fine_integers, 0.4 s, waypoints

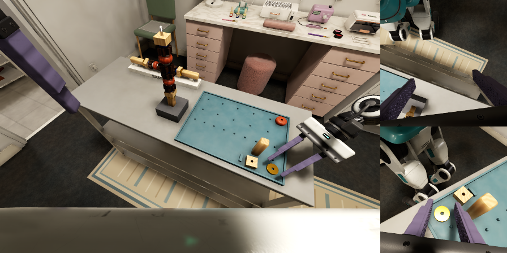R 303 -291 801, -28 61 -74, 91 42 0, 47. L 300 270 1084, 0 0 -100, -11 99 0, 128. Camera 142 0 1258, 57 0 -82, 0 -100 0
30292,-29090,80051,-13314,-20854,-5153,4719,29967,27000,108437,-1665,31339,14,12800

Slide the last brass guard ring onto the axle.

30435,-29097,77117,-13314,-20845,-5145,4719,29965,26998,108412,-1666,31342,15,12800
